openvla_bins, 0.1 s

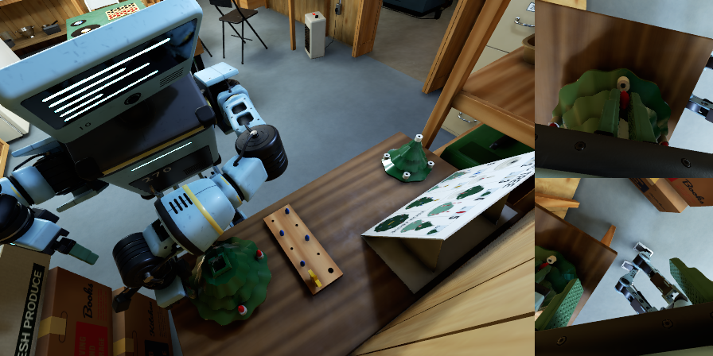R -423 159 520, 12 61 79, -96 -12 24, 110. L -199 269 596, 13 61 78, -46 -66 59, 12. Base. Camera 727, -13 -61 -78

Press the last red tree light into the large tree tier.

128 128 128 128 128 128 255 127 131 130 128 128 128 1 128 128 128
